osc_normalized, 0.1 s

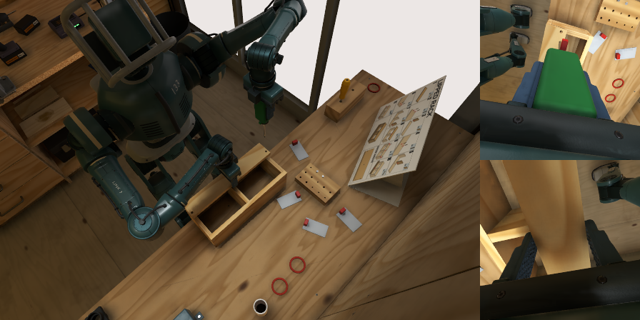R 326 43 144, 1 0 -100, -100 4 -1, 59. L 345 209 390, 0 1 -100, 100 1 0, 42. Base. Camera 765 -205 1147, -40 28 -87, 69 72 -8

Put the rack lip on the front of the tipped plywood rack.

[0.004, -0.005, -0.040, -0.007, 0.007, 0.007, 0.09, 0.000, 0.000, 0.000, 0.000, 0.000, 0.000, 0.43, 0.000, 0.000, 0.000]
